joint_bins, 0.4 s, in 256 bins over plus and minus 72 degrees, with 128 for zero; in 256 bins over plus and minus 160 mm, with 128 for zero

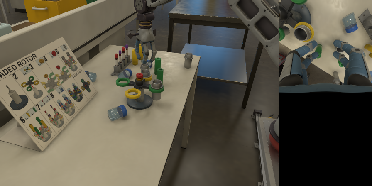R joints 28 47 69 0 65 17, 900 -327 152, -1 0 -100, 71 -71 -1, 42, tips 18 -29 146, 18 29 146, -18 29 146, -18 -29 146. Torso joints 385. Base. Camera 598 687 601, 26 -81 -52, -95 -31 0

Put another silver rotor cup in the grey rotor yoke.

134 146 101 128 137 122 86 128 128 128 128 128 128 128 128 128 128 128 128 128 128 128 128
